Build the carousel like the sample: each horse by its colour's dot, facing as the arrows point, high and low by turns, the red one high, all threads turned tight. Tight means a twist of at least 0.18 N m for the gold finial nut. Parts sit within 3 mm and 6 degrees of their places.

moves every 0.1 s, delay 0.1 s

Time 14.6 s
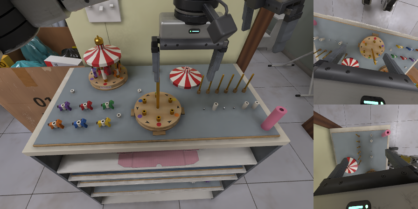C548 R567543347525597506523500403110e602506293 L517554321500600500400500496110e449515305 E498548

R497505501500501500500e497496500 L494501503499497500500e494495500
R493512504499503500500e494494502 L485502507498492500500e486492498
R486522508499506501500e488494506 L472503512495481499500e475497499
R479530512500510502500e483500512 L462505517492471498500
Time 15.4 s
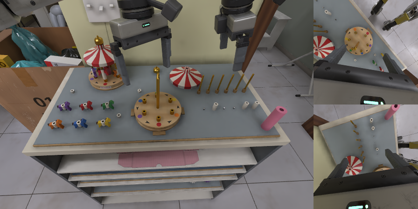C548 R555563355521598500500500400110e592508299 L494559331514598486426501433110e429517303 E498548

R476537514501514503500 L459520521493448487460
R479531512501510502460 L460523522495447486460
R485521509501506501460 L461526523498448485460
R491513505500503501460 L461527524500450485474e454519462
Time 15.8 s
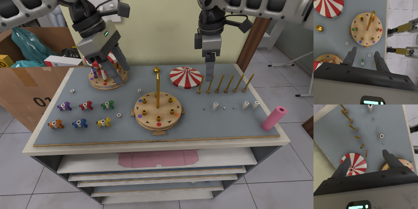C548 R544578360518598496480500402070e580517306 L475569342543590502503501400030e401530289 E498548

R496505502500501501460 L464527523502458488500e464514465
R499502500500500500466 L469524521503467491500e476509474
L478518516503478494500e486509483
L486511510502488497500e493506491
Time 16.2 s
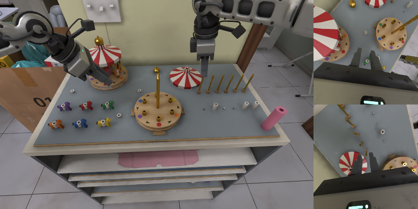C548 R543580361517598496479499402021e578518307 L462579349548583527549500413026e391533279 E498548

L494505505501495499500
hold
hold
hold
R500504500
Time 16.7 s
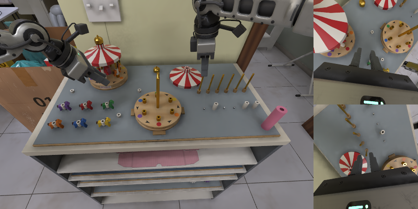C548 R543579361517598496479500402021e578518307 L459581351548582531555500417026e389535277 E498548

R500508500
R500511500
R499511500501500501500
R499510500
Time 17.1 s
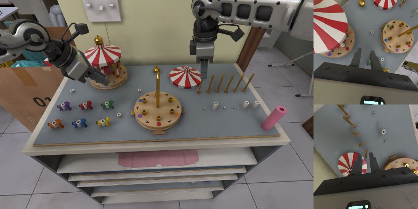C548 R543583361517598496479500402021e578519307 L460581351548582531555500417026e389535277 E498548

R500508499500500500500
R500506500
hold
R500501500
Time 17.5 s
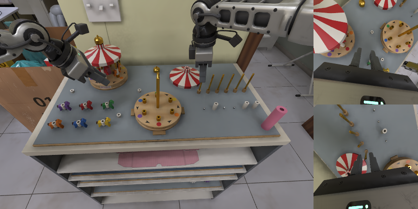C548 R543586361517598496480500402021e579521307 L460581351548582531555500416026e389535277 E498548

hold
R500500500500500500479
hold
hold
hold
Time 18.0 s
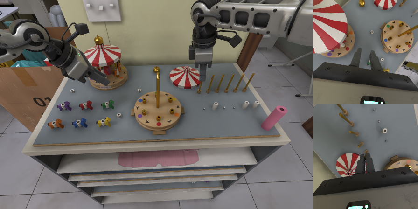C548 R543586361517598496480500402005e579521307 L460581351548582531555500416026e389535277 E498548

R500497500
R500491500
R499485500
R498480499
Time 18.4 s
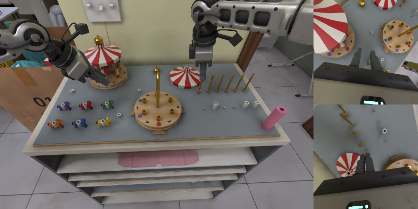C548 R543584361517599496480500402005e579520307 L460581351548582531555500416026e389535277 E498548

R489479497500498500500
R476480494500495500500
R463486490500493500500
R454493487500491500500
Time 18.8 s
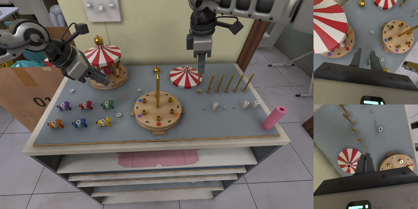C548 R538576360517599497483500401005e576517307 L460581351548582531555500416026e389535277 E498548

R450498486500490500500
R449501486500490500500
R453503487500491500500
R458502488500492500500
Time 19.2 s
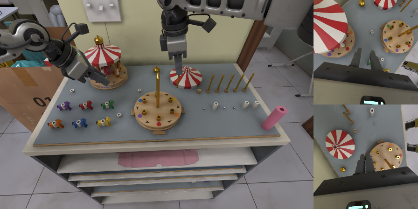C548 R518574354517598499497500400005e564516309 L460581351548582531555500416026e389535277 E498548

R468501491500495500500
R479500494500497501500
R489501497
R496500499
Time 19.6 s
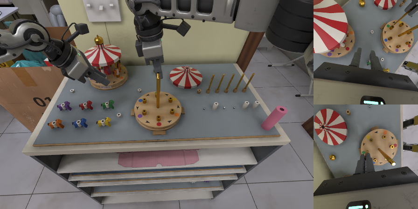C548 R504575349517598501505500400005e554516309 L460581351548582531555500416026e389535277 E498548

R499500500
hold
hold
R500502500
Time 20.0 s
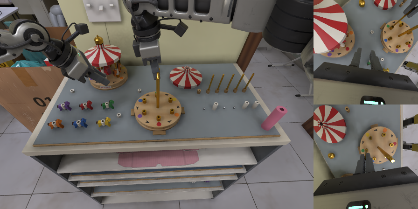C548 R502575349517599501505500400005e553516309 L460581351548582531555500416026e389535277 E498548

R500504500500500499500
R500505500
R500506500
R500508500
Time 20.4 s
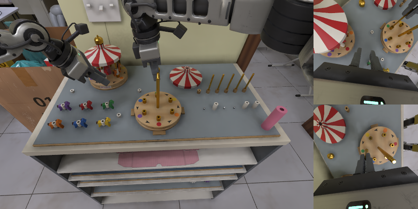C548 R502577349518598501505500400005e553517309 L460581351548582531555500416026e389535277 E498548

R500510500
R500507500
R500503500500500500510 L501500500
L505503501
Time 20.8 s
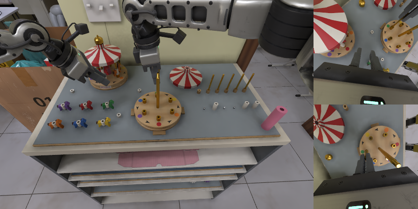C548 R502580349518598501505500400014e553519309 L460581351548582531555500417026e389535277 E498548

R500499500 L511507504
R500493500 L520514508
R501487500 L530519511
R508484501 L537523513
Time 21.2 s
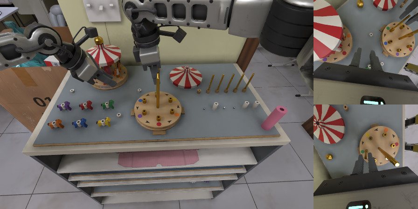C548 R502578349518598501505500400015e553518309 L466585354548582531555500416026e392536280 E498548

R519485502500500501500 L539524515
R534490505500500502500 L536522515
R547495508500500503500 L530519513
R553500511500500503500 L520514510
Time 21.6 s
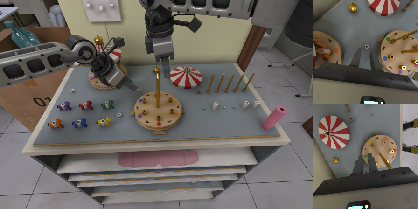C548 R513573351516599501505500400015e561515309 L481594360548582531555500416026e404541290 E498548

R554504514500500503500e541500493 L512508507
R553508516500500503500 L505504503
R551510517499500502506
R547512515499500502500 L500500500
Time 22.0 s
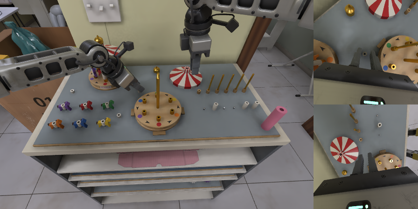C548 R536575357511599501505500400015e579515306 L486598362548582531555500416026e410544294 E498548

R541511512500500502500
R530508507
R519505503
R508503501
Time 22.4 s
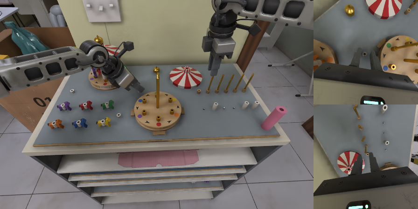C548 R551579361508600501506500400021e588519303 L486598362548582531555500416026e410544294 E498548

hold
hold
hold
L500503500
L500506500
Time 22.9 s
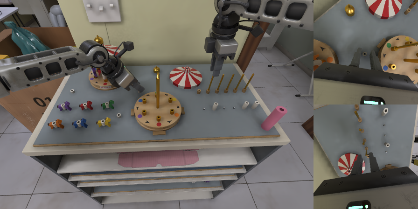C548 R552580362509600501506500400021e589519303 L486598362548582531555500416026e410544294 E498548

L500507500
L500507500
L500505500
L500503500500501500474
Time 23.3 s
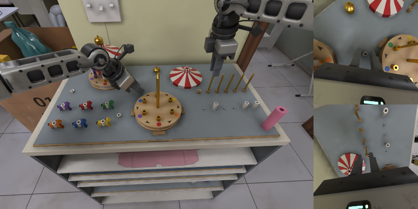C548 R552580362509600501506500400021e589519303 L486601362548582531555500416026e410545294 E498548

L500501500
hold
hold
hold
L500494500
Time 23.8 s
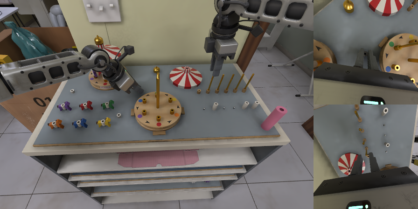C548 R552580362509600501506500400021e589519303 L486601362548582531554500416012e410545294 E498548

L501486499500501500500
L504473493500508500500
L509462487500515500500
L514456482500523500500
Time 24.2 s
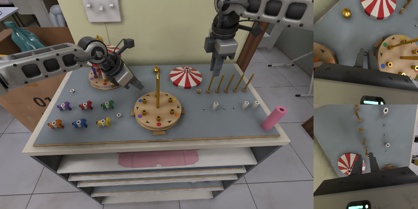C548 R552580362509600501506500400021e589519303 L488591360551582526545500411012e409541294 E498548

L518454479500527500500
L520460480500525500500
L520468483500520500500
L517480488500513500500
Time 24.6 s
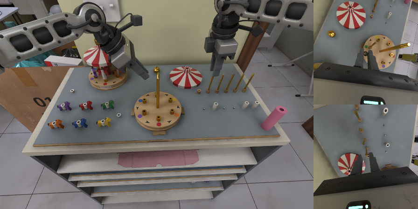C548 R552580362509600501506500400021e589519303 L495575352557582508514500401012e412537296 E498548

L512489492500506500500
L506496496
hold
hold
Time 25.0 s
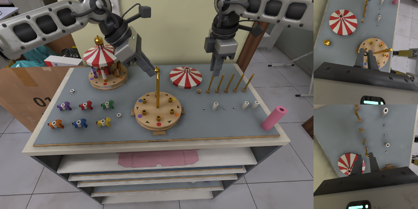C548 R552580362509600501506500400021e589519303 L499571349557582504506500400012e415534298 E498548

hold
L505501500
L509501499
L511502499
L509503500500501500500
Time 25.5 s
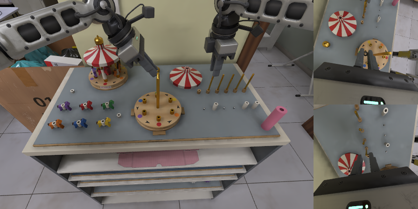C548 R552580362509600501506500400021e589519303 L502571349557582504506500400012e417534299 E498548

L505504500
L502505500
L500506500
L500509500
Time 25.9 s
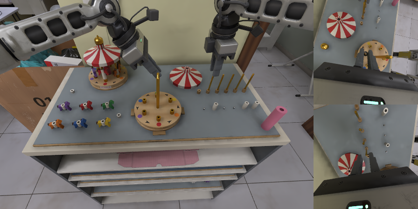C548 R552580362509600501506500400021e589519303 L504573349557582503505500400012e419535300 E498548

L500516500
L500523500e500508499
L500528500e499509498
L500530500
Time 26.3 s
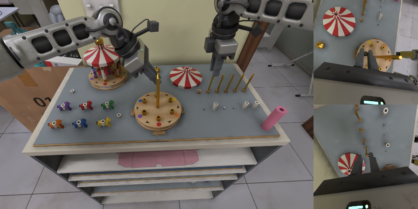C548 R552580362509600501506500400021e589519303 L504581349557582503505500400012e419538299 E498548

L500527500
R500500500 L500521500
R500503499 L500512500
R500508499 L500506500500499500511
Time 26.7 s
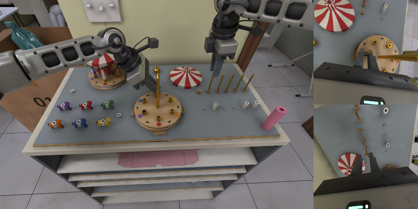C548 R552580362509600501506500400021e590519303 L504591349557582503505500400012e419543299 E498548

R500511500 L500502500
R500511500 L499500500
R499510500 L499495500
R500508499 L499490500500499500500
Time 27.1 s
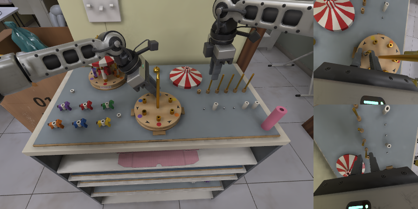C548 R552584361509600501506500400021e589521303 L504592349557582503506500400023e419543299 E498548

R500505500 L493488499500492500500
R500503500500500500479 L485490498500482501500
L477492496499471501500
L473493495499463501500
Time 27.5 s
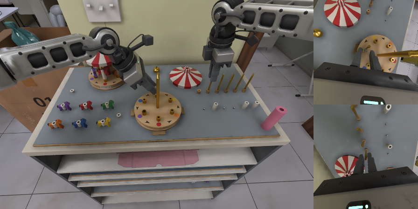C548 R552586361509600500506500400005e589522303 L499587348555582514524500403023e414540297 E498548

R500497500 L473494494499459501500e476499485
R500492500 L475495494499457501500e486514488
R499486500500499500500 L475497495499454500500e494514493
R498482499 L474497496499450500500e504507501
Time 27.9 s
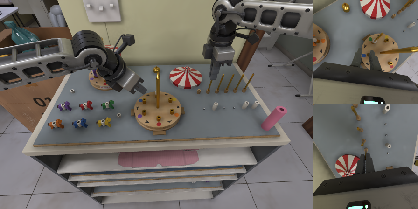C548 R552584361509600500506500400004e589521303 L488585346536584541575500433023e404540291 E498548

R492481496500495500500 L474497496499448500500e512500508
R480484491500489500500 L475497496499448500500e519497513
R467488485500482500500 L474497496498448500503e524497515
R458492480500475500500 L474498495498448500500
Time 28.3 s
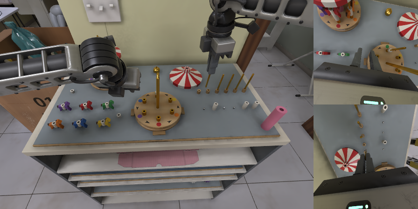C548 R546577359509600502517500401004e589518303 L477583344499584554600500502023e407541293 E498548

R453495478500469500500 L474498495498448500500e523491514
R452498478500467500500 L474498495498448500500e520473514
R454501479499470500500 L472497495499448500500e518463512
R460501481499476500500e488499503 L470496495499448499500e513461507
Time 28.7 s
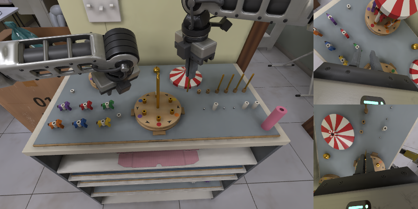C548 R526575349508600506558500419004e583516305 L466583341463585537571500571026e416536299 E498548

R468501485500484501500e484499504 L469495496499451498500e508462504
R478501490500491500500 L470494497500456499500e502470499
R488500495500495500500 L475494497500466499500e501476498
R495499498 L482495498500478499500e499481497
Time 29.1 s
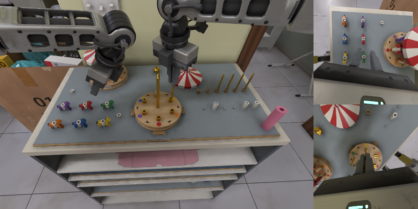C548 R514575343506600507574500433004e576515307 L453580340449586505510500599026e420521300 E498548

L489496500500488499500e498487497
L495498500500495500500
L499500500
R501501500
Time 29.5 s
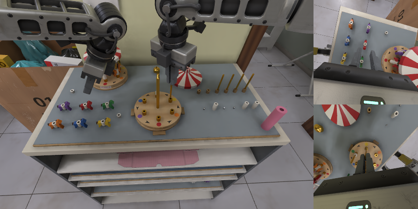C548 R514575343506600507575500434004e575515307 L449579339450587497494500600026e420515299 E498548

hold
R500501500 L500500500
R500502500
R500504500
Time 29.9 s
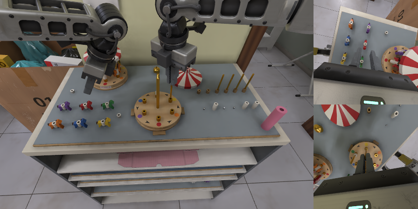C548 R514576343506600507575500434004e575515307 L449579339450586497494500600026e420515300 E498548

R500505500
R500506500
R500509500
R500509500
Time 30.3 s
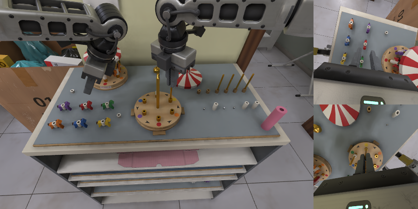C548 R514578343506600507575500433004e575516308 L449579339450586497494500600026e420515299 E498548

R500506500
R500502500500500500511
hold
hold
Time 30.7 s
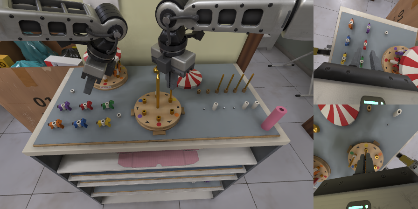C548 R514580343506600507575500434015e575517308 L449579339450586497494500600026e420516300 E498548

hold
R500497500
R500491500
R503485500500499500500 L501501500
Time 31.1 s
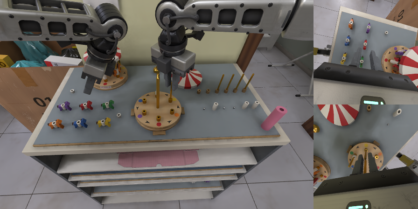C548 R514579343506600507575500434015e575517308 L449579339450586497494500600026e420516299 E498548

R508482499502496499500 L504504500
R519485498504491497500 L508510500
R534494496507484494500 L514517501
R545505496510478493500 L517521501
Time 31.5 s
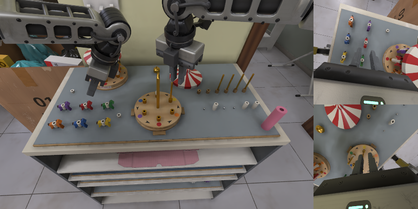C548 R520573343508599512581500441015e579514306 L451582339450586497494500600026e421517300 E498548

R547516496513473493500 L518522501
R545525497515472494500 L515519500
R541530497515472495500 L510513500
R537531497514474497511 L505507501
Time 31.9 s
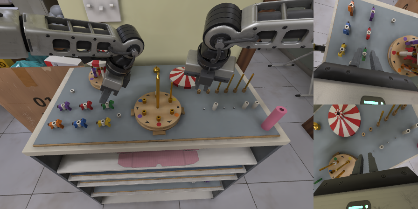C548 R541583341507592538598500481015e603517295 L458591340450586497494500600026e428523303 E498548

R532528497511479499500e537515468
R525523498508486499500
R516515500505492500500
R509509500502496500500
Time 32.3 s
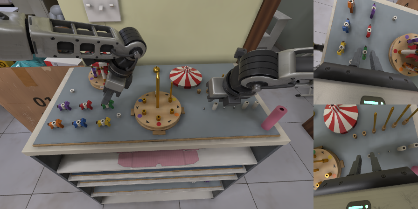C548 R551592340498587549600500504026e614522285 L459591340450586497494500600026e429523304 E498548

R504504500
hold
hold
L500505500
L501509499
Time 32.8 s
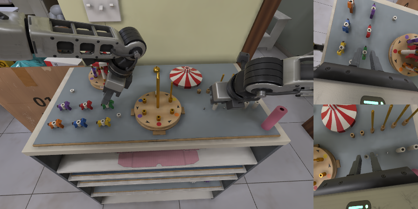C548 R553593340497587550600500506026e616523283 L459591340450586497494500600026e429523303 E498548

L501513499
L500513500
L500512500
L500510500
